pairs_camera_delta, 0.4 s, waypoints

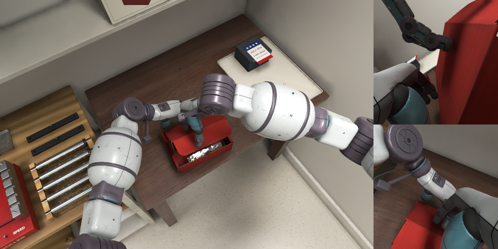R 21 28 895, 4 75 66, -38 -60 70, 67, tips 22 14 153, 30 101 155, 6 101 155. L -27 -10 1067, 25 35 90, -82 57 1, 66, tips 21 -15 153, 30 -101 154, 6 -101 154. Base. Camera 1754, -5 -46 -89

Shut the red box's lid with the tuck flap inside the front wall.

R: position x=+2 y=+10 z=+15 rotation rx=+15.1 ry=-6.4 rz=+2.6 grip=-1 thumb thumb_x=-1 thumb_y=+1 thumb_z=+0 index index_x=-1 index_y=-1 index_z=+0 middle middle_x=+0 middle_y=+0 middle_z=+0 | L: position x=+0 y=+0 z=+0 rotation rx=+0.0 ry=-0.1 rz=-0.1 thumb thumb_x=+1 thumb_y=-1 thumb_z=+0 index index_x=+0 index_y=+0 index_z=-1 middle middle_x=+0 middle_y=+0 middle_z=+0 | base forward=+0 left=+0 turn_left=+0.0
